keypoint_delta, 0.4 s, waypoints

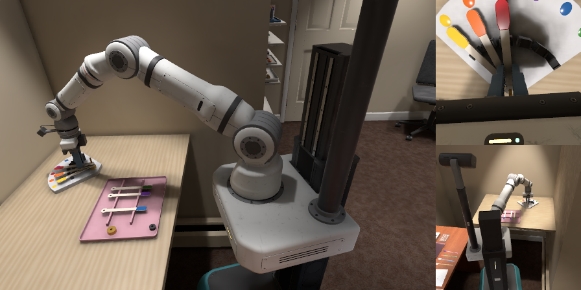R -541 567 836, 0 100 0, -23 0 97, 11. Base. Camera 615, -1 51 86, 100 2 0

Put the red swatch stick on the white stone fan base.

R499503500505501486498501515 B500500500
